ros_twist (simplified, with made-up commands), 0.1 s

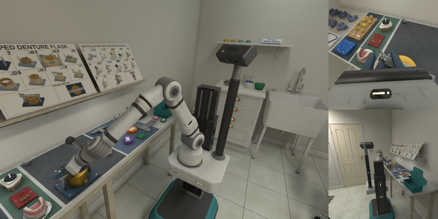R 647 -356 116, 42 -69 -59, -86 -52 0, 46. Base. Camera 873 263 645, -79 -46 -40, -52 85 4

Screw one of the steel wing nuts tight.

twist: {linear: {x: 0.013, y: 0.115, z: 0.023}, angular: {x: 0.16, y: 0.07, z: 0.00}}
gripper: {position: 0.046}
cmd_vel: {linear: {x: 0.000, y: 0.000}, angular: {z: 0.00}}
